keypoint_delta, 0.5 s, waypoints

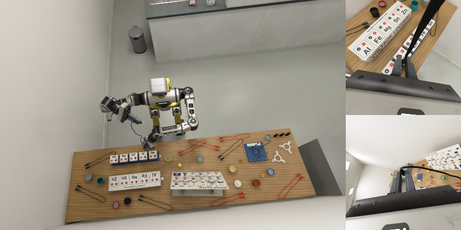R -250 959 407, 85 20 -49, -43 81 -40, 11. L -303 1460 374, -53 76 -38, -52 7 85, 11. Base. Camera 2467, -5 91 42, 100 5 0

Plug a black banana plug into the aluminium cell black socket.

R543606385463565470461541481 L626467513525500463522504489 B500500500
